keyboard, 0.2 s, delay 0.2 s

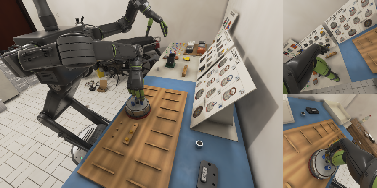R -30 398 498, 1 100 0, -3 0 -100, 0, tips 16 37 124, 26 56 126, 6 46 122, -10 43 56, -22 42 51. L 79 189 865, 0 100 0, -97 0 24, 96, tips 15 12 123, 21 -106 124, 4 -106 125, -13 -107 122, -28 -104 102. Base. Camera 505, -4 60 80, 100 7 0

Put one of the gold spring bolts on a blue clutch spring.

R> d1 s1 e25
